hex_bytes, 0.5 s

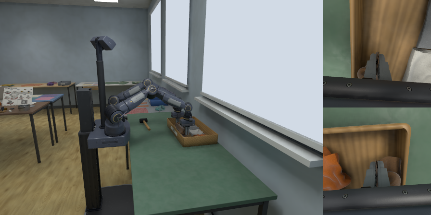R 206 603 1490, 0 100 0, -97 0 -25, 3. L 147 604 1717, 0 100 0, 97 0 25, 4. Base. Camera 688, 0 25 97, 100 0 0

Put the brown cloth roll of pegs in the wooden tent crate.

7FD80289F7FE8007F3FFF8057FB898800800800FFF800800800
